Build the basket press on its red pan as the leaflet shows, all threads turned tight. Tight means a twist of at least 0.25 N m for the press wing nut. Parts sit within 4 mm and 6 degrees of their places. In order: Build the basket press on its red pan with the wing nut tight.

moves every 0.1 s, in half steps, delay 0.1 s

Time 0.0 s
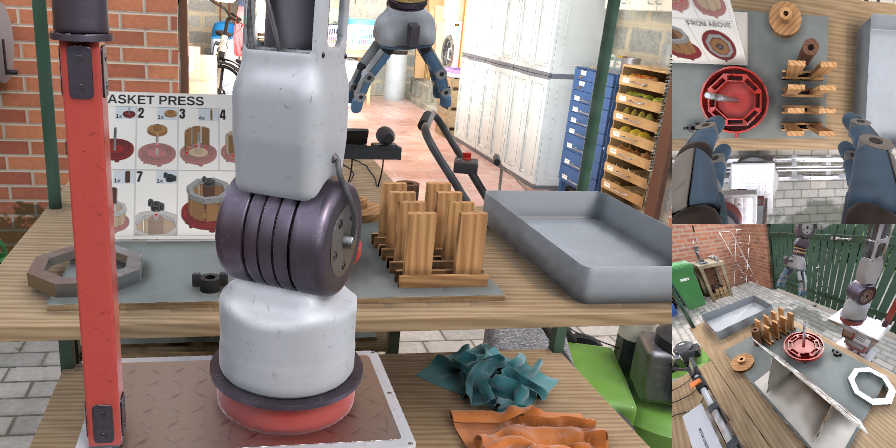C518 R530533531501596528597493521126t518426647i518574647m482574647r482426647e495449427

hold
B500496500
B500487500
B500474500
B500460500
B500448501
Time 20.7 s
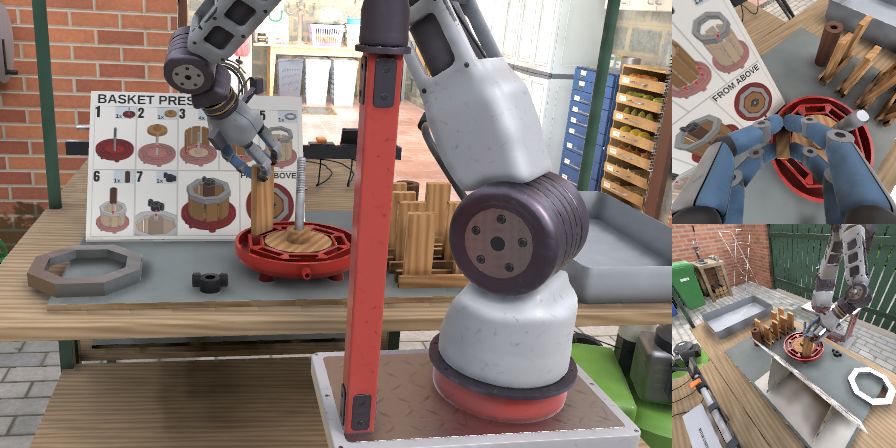C518 R473569546540574554581499442000t519492644i518507645m482510645r482488645e511466468

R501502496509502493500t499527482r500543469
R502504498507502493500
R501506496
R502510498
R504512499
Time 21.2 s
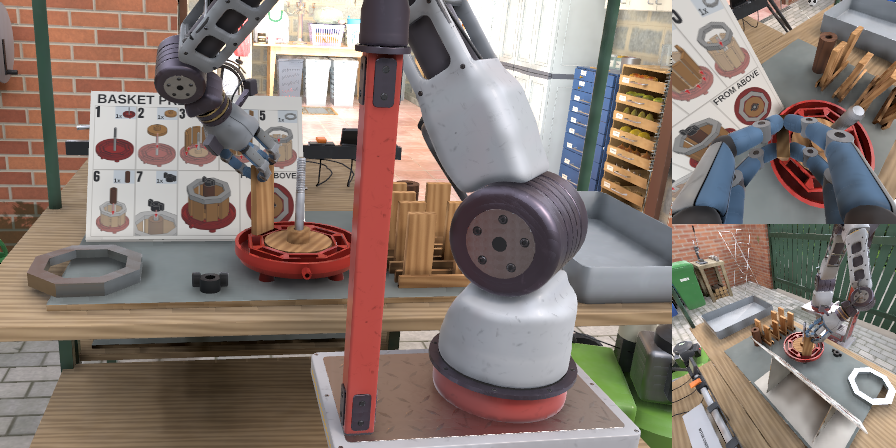C518 R473568545543570557581499441000t519492644i518507645m482510645r482488645e509467467

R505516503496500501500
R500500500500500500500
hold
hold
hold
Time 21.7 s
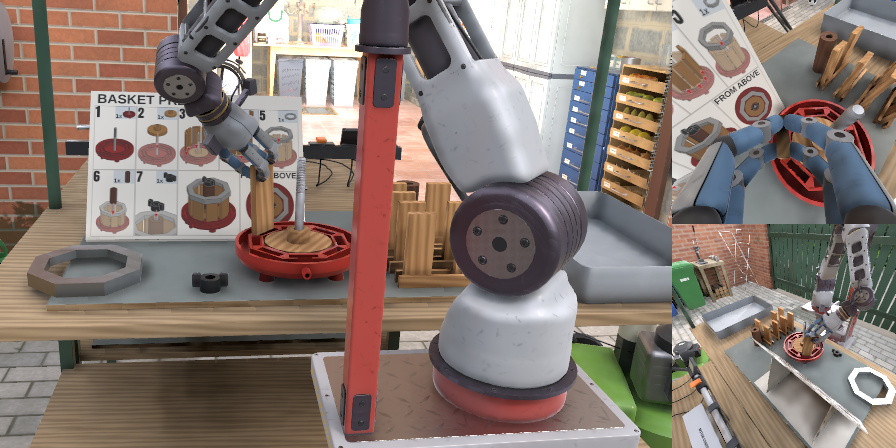C518 R472568545542570558581500441000t519492644i518507645m482510645r482488645e509467467

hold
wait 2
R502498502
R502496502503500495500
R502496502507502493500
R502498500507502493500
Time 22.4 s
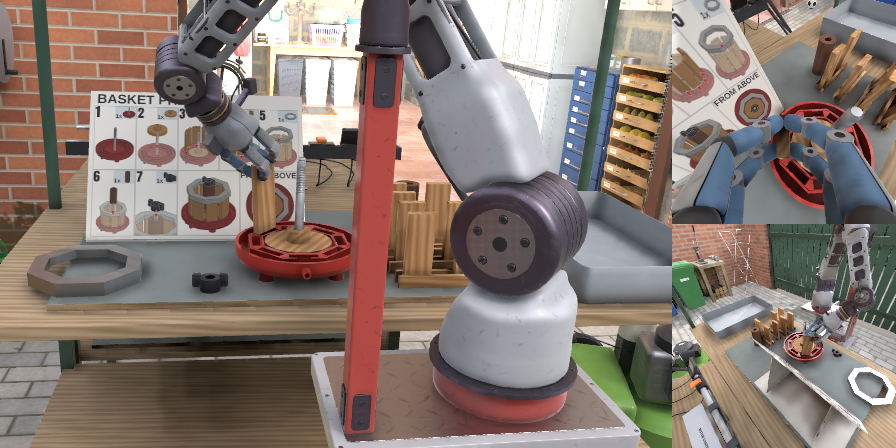C518 R473568546545567559580499440000t519492644i518507645m482510646r482488645e508467467

R502502500
R502506500502500498500
R498510498
R498508498
R500508500498500502500
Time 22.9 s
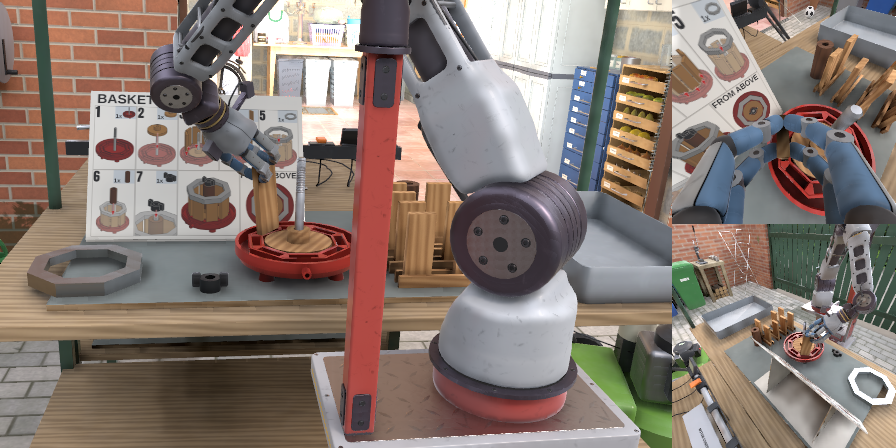C518 R473569545546566560580498440000t519492644i518507645m482510646r482488645e507468468

R505506503495500505500
R505504507493500505500
R505504509493500505500
R505506509493500505500
R507506507493500505500
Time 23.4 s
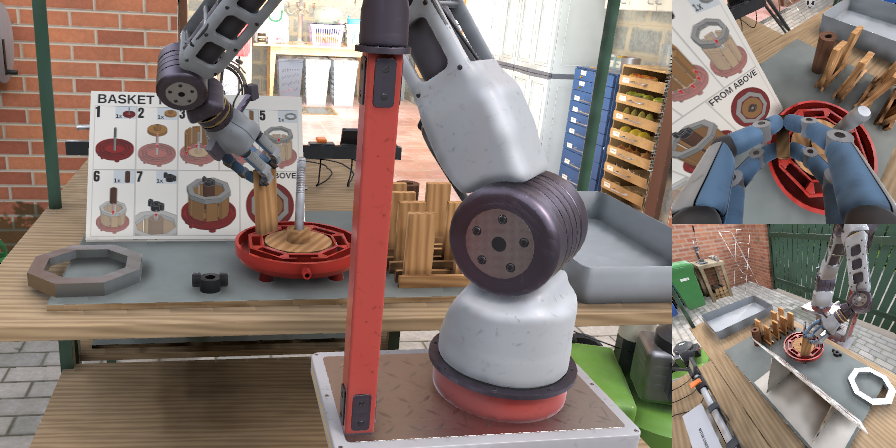C518 R474571547543571556580498440000t519492644i518507645m482510646r482488645e508467469

R507504509495500505500
R505506507495500505500
R505508505
R503508504
R500508502
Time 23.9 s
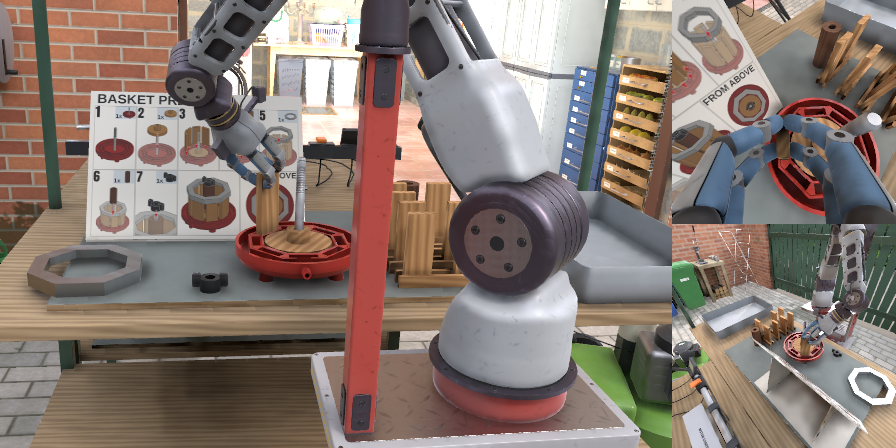C518 R475573548541574553580498440000t519492644i518507645m482511645r482488645e510467470

R500506500
hold
hold
R500500500
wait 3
R500502500t500525484i500463472m500459471r500539473
R500504502t500512494i500481490m500479490r500520491
Rt500499500i500500501m500499500r500501500
Ri500501500m500501500r500500501
R500498500t500499500r500500499
R502490500t500498500i500502499r500500499
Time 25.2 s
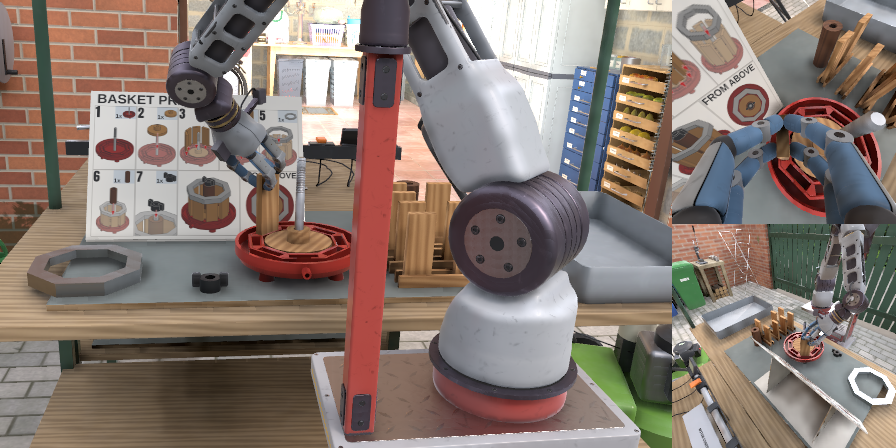C518 R475573549541574553580498440000t519492644i518508645m482513646r482485646e510467470

R500468500498502500500t500497500i500503500m500501499r500499499
R502446500500504500500t500493501i500508501m500506500r500495500
R506424499500510500500t500488502i500513502m500512500r500490501
R514416500500516500500t500487502i500514502m500512501r500489501
R534428499500522498500i500511501r500493501
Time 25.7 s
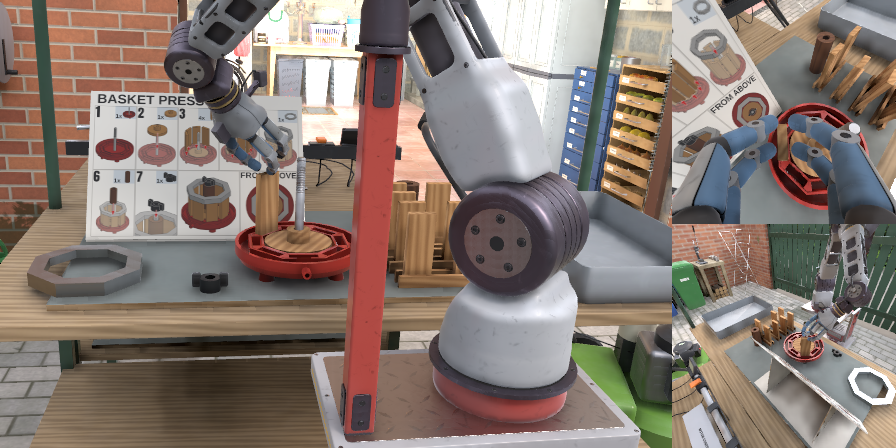C518 R476559548544574550576499435024t519479646i518520646m482523646r482477646e514464467

R560452498502524498500t500495501
R588484496502526498500m500501500
R610510495502528498500
R622530493502530498500t500499500
R628534492502528498500
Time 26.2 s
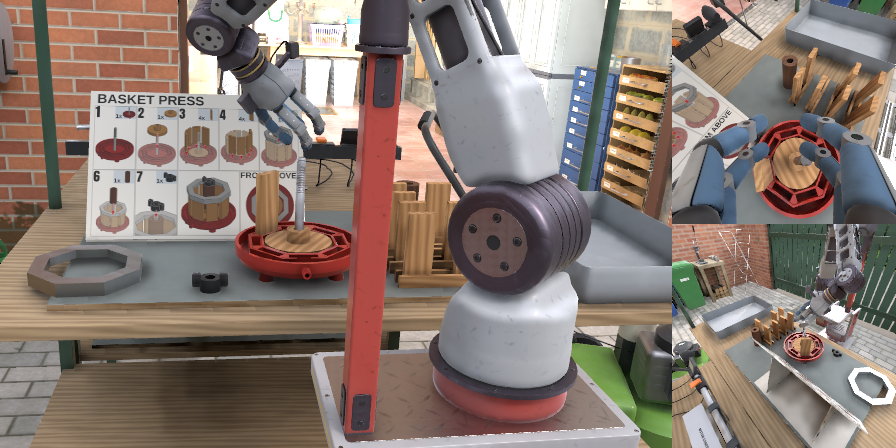C518 R499555547556573540560498420035t519475647i518526647m482526647r482474647e524460466

R628534492500528498500
R628534494500528498500
R626534493502528500500
R628534492502528498500
R628534492502528498500
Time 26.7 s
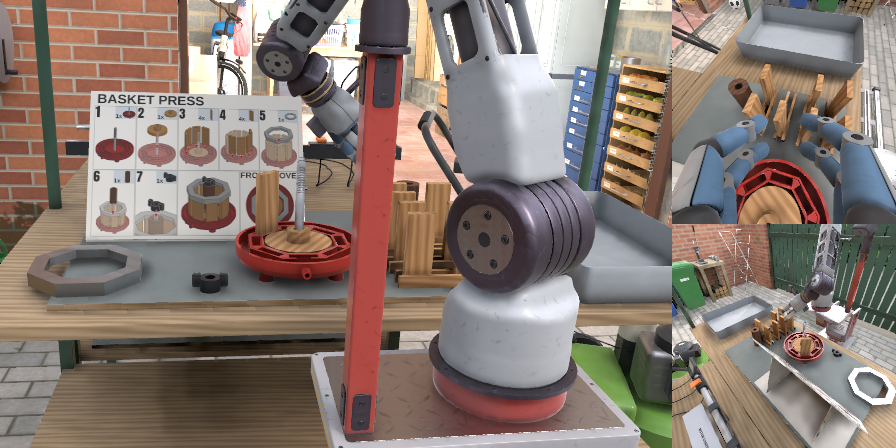C518 R529563545564572527541499409036t519474646i518526647m482526647r482474647e534457469

R626534495500528498500
R614530492500524500500
R596526495502520498500
R568518497502514498500
R544512498500510498500
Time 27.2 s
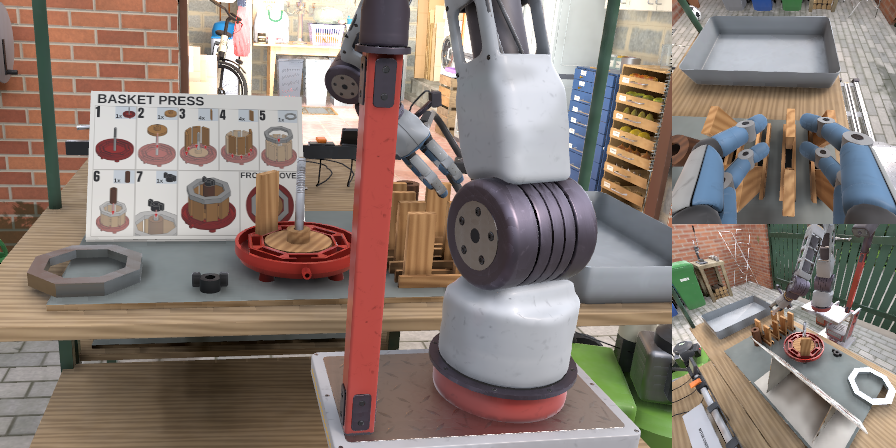C518 R557571543569571514521499402036t519474646i518526647m482526647r482474647e541458474

R522504499
R508502501500502500500
R500500500
hold
hold
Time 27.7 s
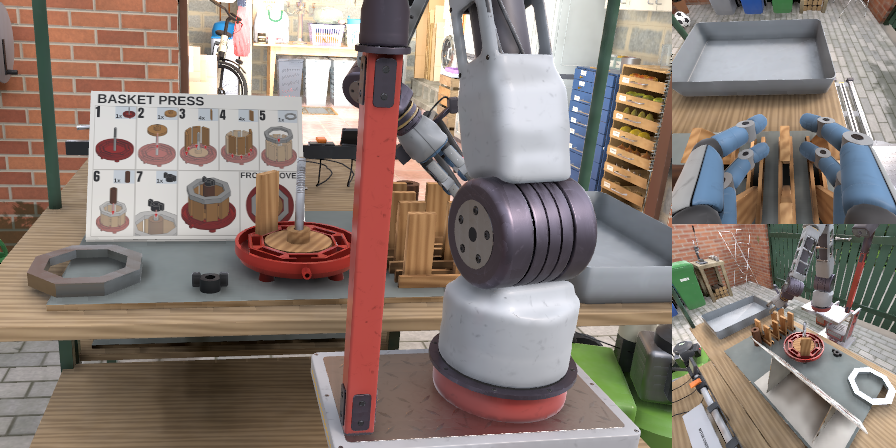C518 R561572543569571512517499402036t519474646i518526647m482526647r482474647e542458474

R500510500t500503500i500496500m500497500r500504500
R500522500t500505500i500495500m500495500r500505500
R498538500i500495500r500505500
R498546498502498500500t500505500i500495500m500495500r500505500
R498548498t500505500i500495500m500495500r500505500
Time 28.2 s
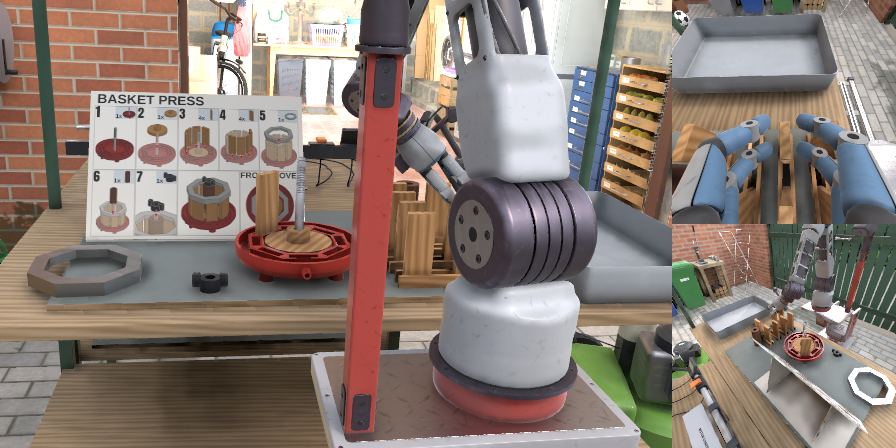C518 R561578543569571512518499402025t519479646i518521647m482521647r482479647e540460479

R500540498t500505500i500495500m500495500r500505500
R500524500500500500500t500505500i500495500m500495500r500505500
R500510500t500505500i500495500m500495500r500505500
R500502500t500505500i500495500m500495500r500505500
Rt500505500i500495500m500495500r500505500
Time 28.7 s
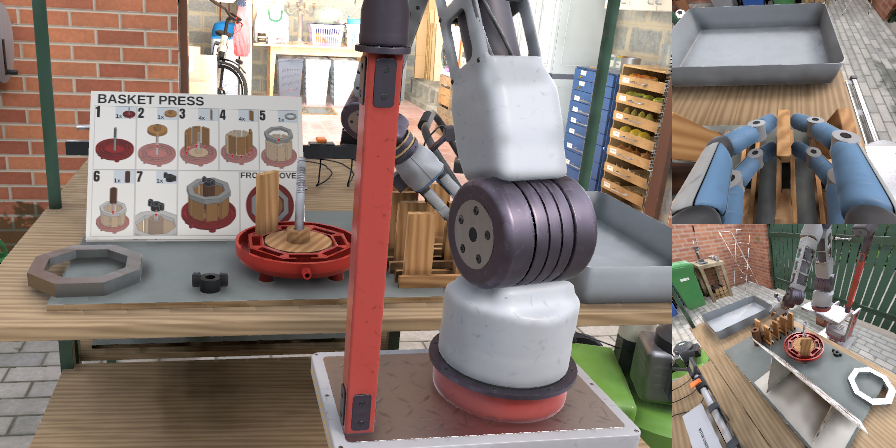C518 R561584543570571513518500402012t519487647i518514647m482514647r482486647e539462482

Rt500506497i500490496m500491496r500509496
R500496500t500518490i500472484m500473485r500527485
R500484500t500528482i500459471m500460472r500540472
R500468500t500529482r500540472
R502444500500496500500t500530480i500457468m500458469r500542469
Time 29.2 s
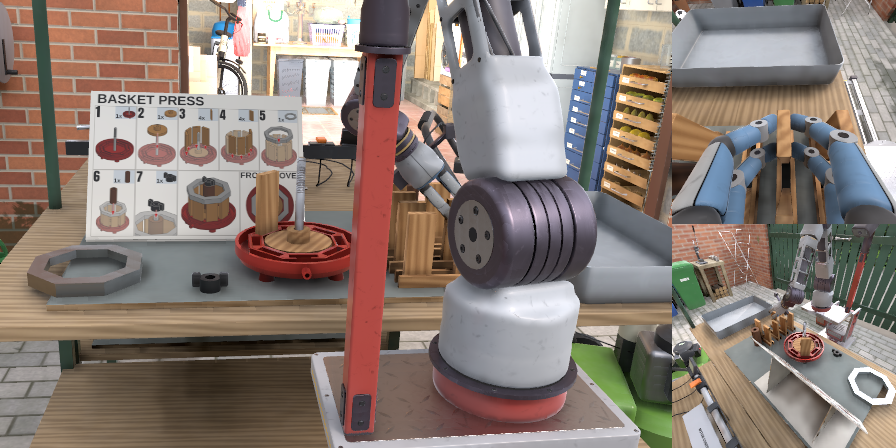C518 R561580543569571513518500402007t519489645i518512646m482512645r482489645e539461480

R500420500500490498500t500531480i500456467r500543468
R500396498502480498500m500457468
R497388494502472498500
R490390483504464497500
R474406471504460497500
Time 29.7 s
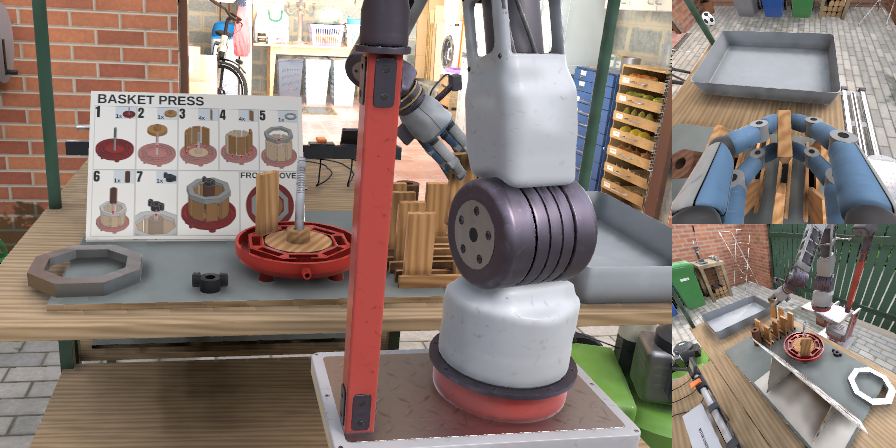C518 R559554541566569529540501408007t519489645i518512646m482512645r482489645e548452458

R451436450504458497500
R430466433502456498500
R414490419502456498500
R405502412502456498500
R401510409502458498500
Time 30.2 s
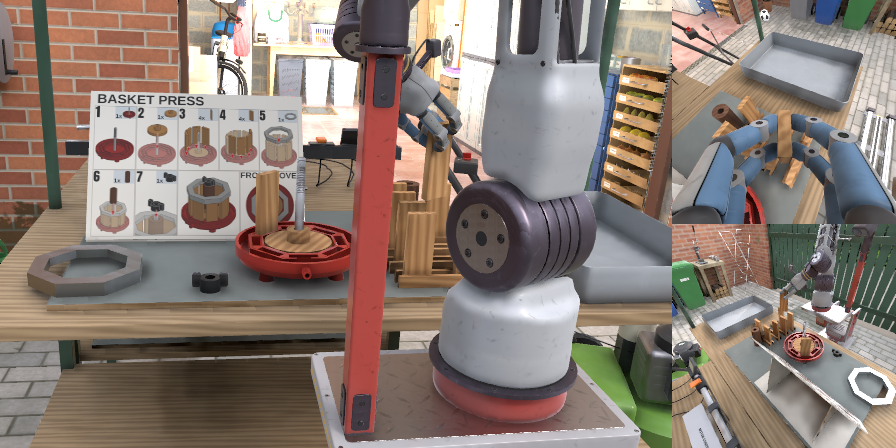C518 R539548523551567554571502430007t519489645i518512646m482512645r482489645e558449434

R399510413502458498500
R398512431502458500500
R393514454502456500500
R387518489502456500500
R383520518502456498500
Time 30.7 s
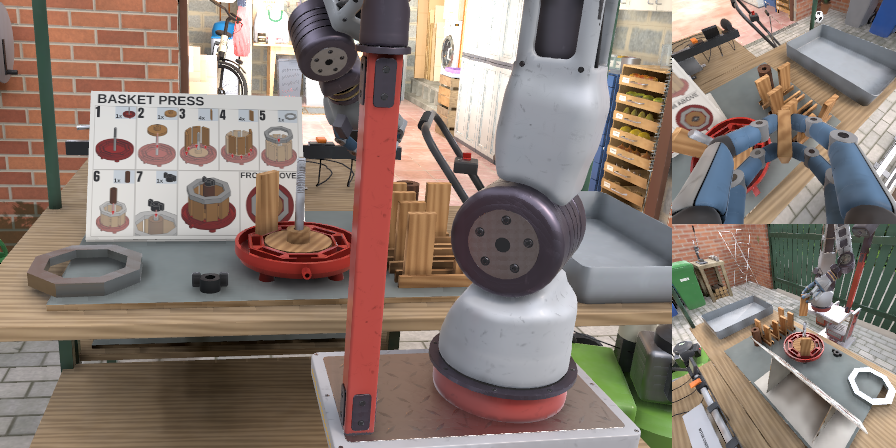C518 R515550512531565570591502458007t519489645i518512646m482512645r482489645e561449433

R381522543502456498500
R378522553502456500500
R381524559502456500500
R385528558504456499500
R400538554504458499500
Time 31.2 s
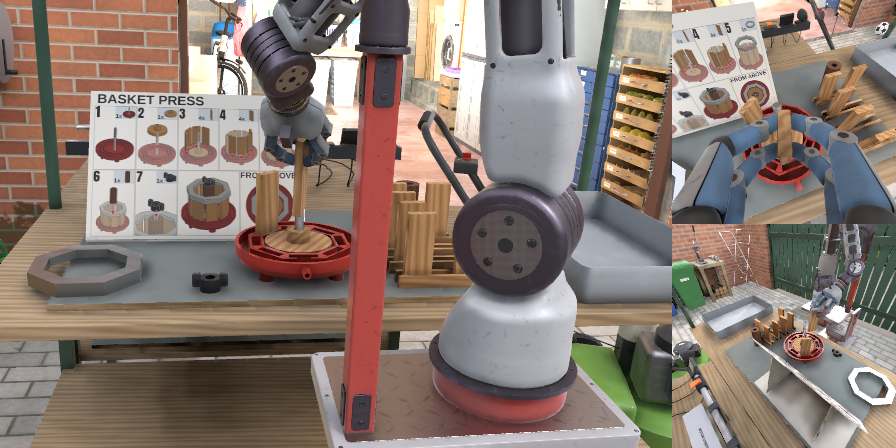C518 R483557525502563578600500498007t519489645i518512646m482512645r482489645e543450443

R419550545502462500500
R448558533502470500500
R471558522502480500500
R489546512500488500500
R497530506
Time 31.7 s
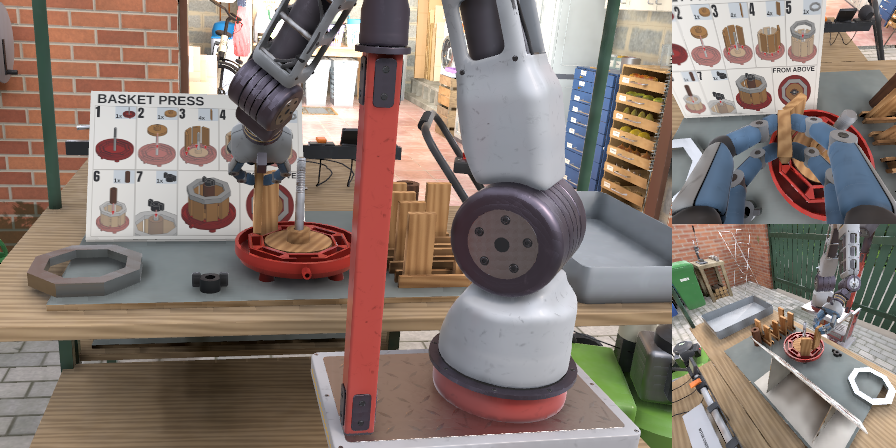C518 R473569531487562577599499517007t519489645i518512646m482512645r482489645e530454452

hold
hold
R500500500
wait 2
R500502500
R500504500
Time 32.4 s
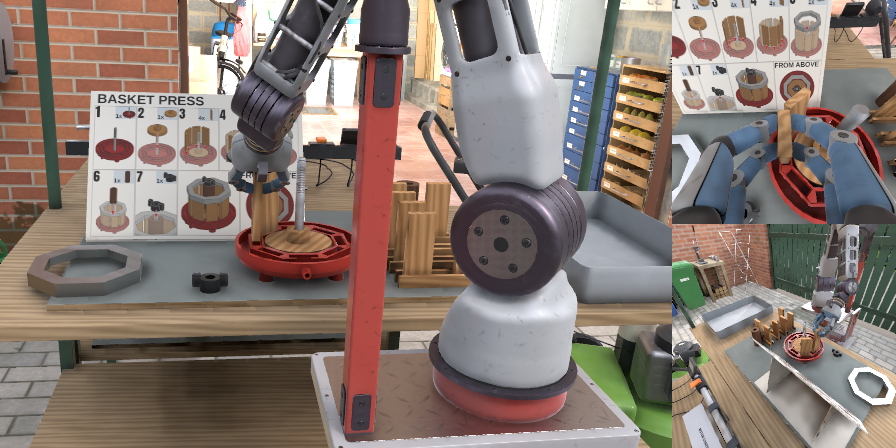C518 R473570532487562577599499517007t519489645i518512646m482512645r482489645e529454453

R500508500502500498500
R500510500
R498510500502500498500
R500508500
R500508498
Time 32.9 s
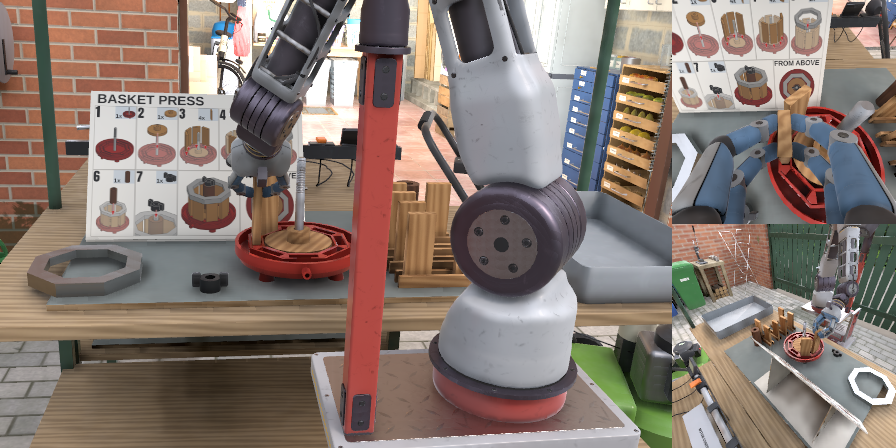C518 R473572532488562578599498517007t519489645i518512646m482512645r482489645e527455454

R502508500498500500500t499530481i500455466r500542469
R498508502494500499500
R499506506492500499500
R497506508492500499500
R499506510492500499500
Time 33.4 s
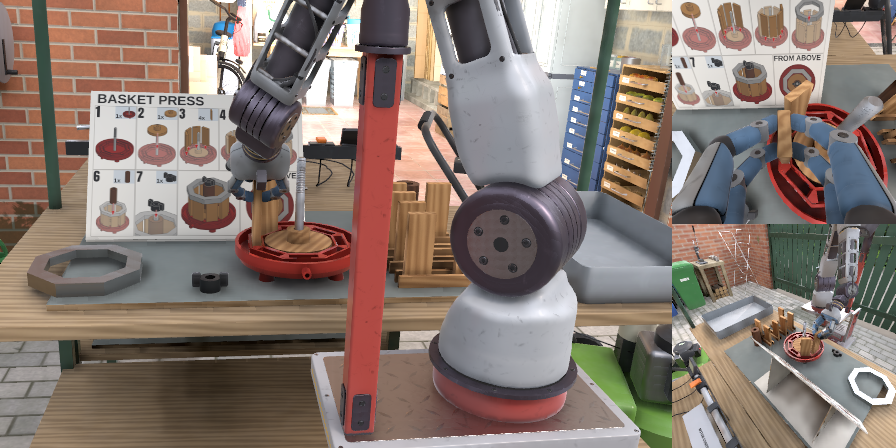C518 R473574532488565575599498517007t518489645i518512646m482512645r482489645e526456455

R499506510492500497500
R499506510490500499500
R497506508492500499500
R499508506
R500508502498500498500
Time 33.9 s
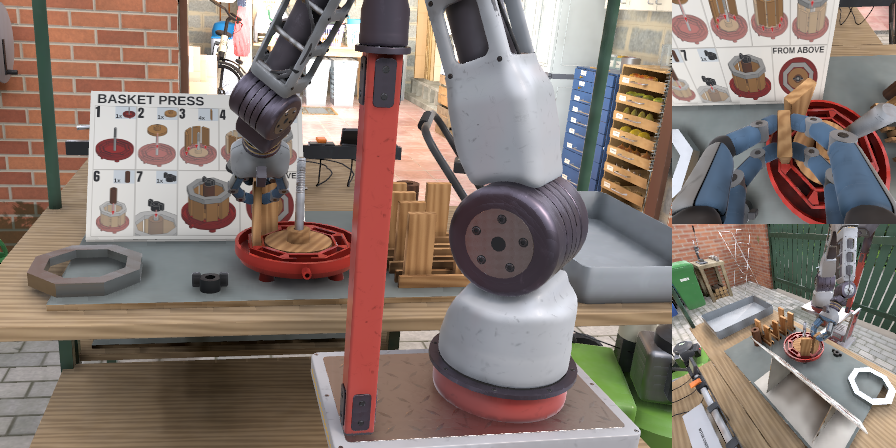C518 R472576534489570571598498517007t518489645i518512646m482512645r482489645e526456457

R500508502
hold
R500504500
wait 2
R500500500
hold
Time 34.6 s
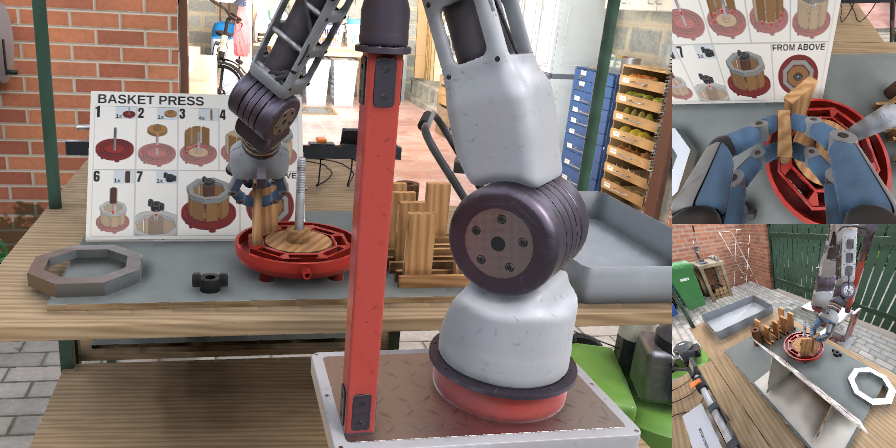C518 R472577535489571570598498517007t518489645i518512646m482512645r482489645e526456457

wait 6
R500502500t500522488i500465478m500467480r500532481
R500504500t500507497i500489496m500489496r500510496
Rt500499500i500500501m500500501r500500501
Ri500501500m500501500r500499500
R500500500
R500492502t500500499i500500499m500500499r500500499
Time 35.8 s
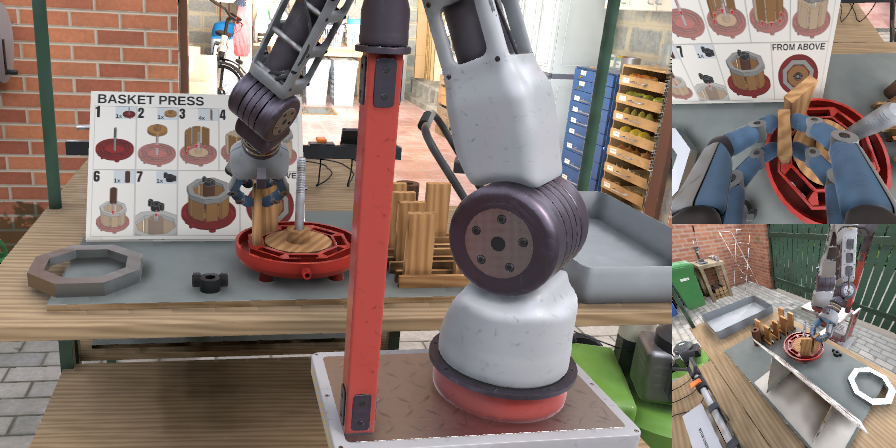C518 R472577535489571570598498517012t518487646i518515647m482514646r482486646e526456457

R500476500t500497499i500502499m500502499r500498499
R500458500500502502500t500492500i500507499m500507500r500492500
R500434500498508502500t500487501i500512500m500511500r500488500
R500418502498518502500t500491502i500510501r500490501
R509410507496532503500t500495501
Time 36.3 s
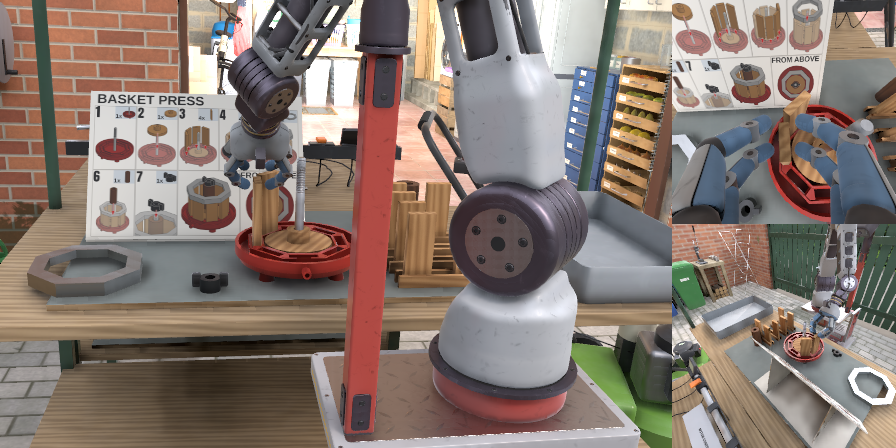C518 R472564535492571570599499512033t518475646i518524646m482524646r482476646e533453452

R520418513494544503500i500502500
R542438527493554505500m500501501
R562460538493560505500
R584486553493564505500
R597504561493564505500
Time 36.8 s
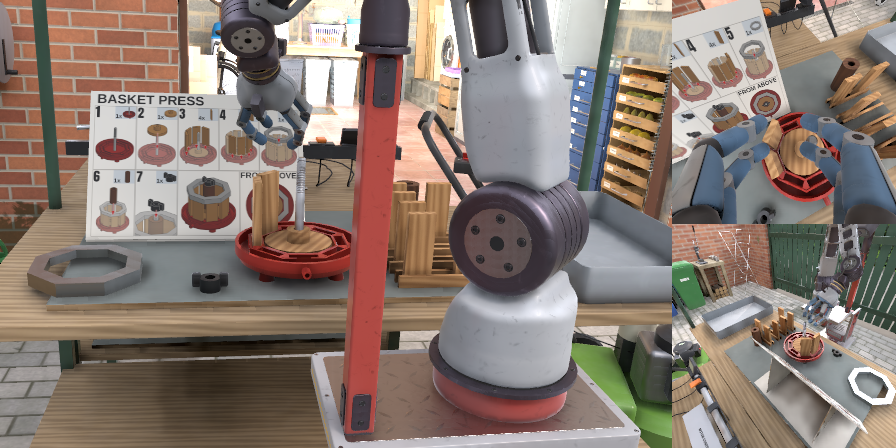C518 R485551542520575563594503466036t518474647i518526646m482526647r482475646e535453452

R604522566493564505500
R606528566493564505500
R602540565493564505500
R602548563495564505500
R597556561495562505500
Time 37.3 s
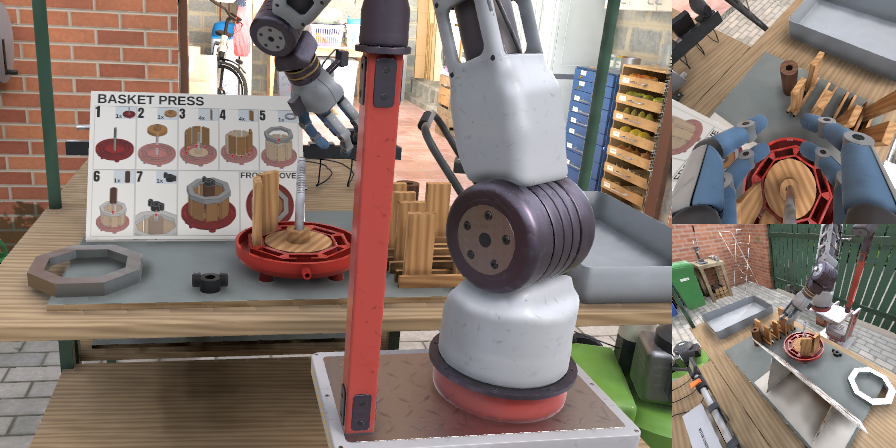C518 R514561559547581536557503418036t518474647i518526646m482526647r482475646e532458469

R595558562493560507500
R584552555495554505500
R573544546495546505500
R551532531496534503500
R533522522498522502500
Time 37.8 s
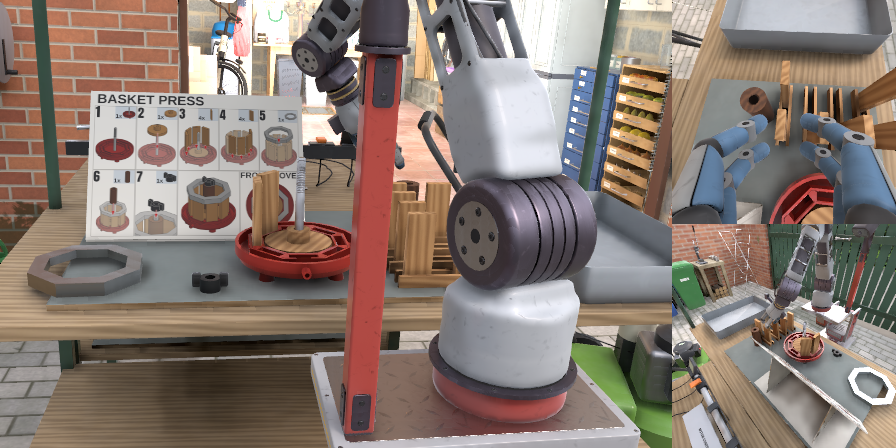C518 R532571570553584512522500402036t518474647i518526646m482526647r482474646e533467489

R513510508500510500500
hold
R500500500
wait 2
R500508500t500503500i500497500m500496500r500503500
R500518500t500505500i500495500m500494500r500505500
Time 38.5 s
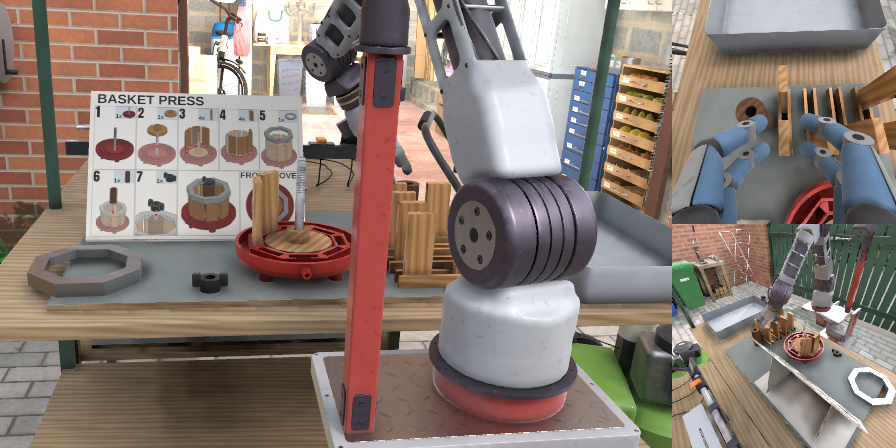C518 R534573571554584510517500402035t518475647i518526646m482526647r482475646e533469491

R500532502t500505500
R500540502t500505500i500496500m500494500r500505500
R500542502t500505500i500496500m500494500r500505500
R500534502t500505500i500496500m500494500
R500520500498500500500t500505500i500496500m500494500r500505500
